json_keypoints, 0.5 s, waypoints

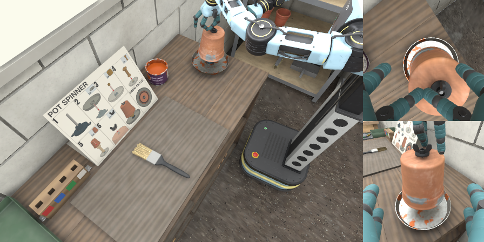R 509 -64 205, 55 75 -37, 81 -59 0, 112, tips 19 -66 132, 19 66 132, -19 66 131, -19 -66 131. L 618 49 237, 14 -13 -98, -66 -75 0, 84, tips 19 50 131, 19 -50 131, -19 -6 128, -19 6 128. Base. Camera 271 952 935, 25 -47 -85, -88 -47 -1
{"right": {"points": [443.9, -154.5, 249.4, 456.1, -25.7, 204.7, 562.6, -103.2, 204.4], "thumb": [18.7, -66.4, 131.6], "index": [18.6, 65.8, 131.6], "middle": [-18.6, 66.2, 131.2], "ring": [-18.6, -66.3, 131.3]}, "left": {"points": [601.1, 64.0, 355.3, 583.2, 9.7, 237.6, 652.4, 87.4, 237.3], "thumb": [18.6, 49.9, 131.1], "index": [18.6, -50.3, 131.2], "middle": [-18.6, -6.0, 128.0], "ring": [-18.6, 5.8, 128.0]}, "base": [0.0, 0.0, 0.000]}

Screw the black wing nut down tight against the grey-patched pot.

{"right": {"points": [443.9, -154.4, 249.5, 456.2, -25.8, 204.7, 562.4, -103.0, 204.4], "thumb": [18.7, -66.1, 131.4], "index": [18.6, 65.6, 131.5], "middle": [-18.6, 65.3, 131.6], "ring": [-18.6, -65.4, 131.7]}, "left": {"points": [578.7, 23.1, 354.5, 561.3, -31.1, 236.8, 630.4, 46.4, 236.7], "thumb": [18.6, 50.0, 131.1], "index": [18.6, -50.4, 131.1], "middle": [-18.6, 2.3, 123.6], "ring": [-18.6, -1.9, 123.7]}}
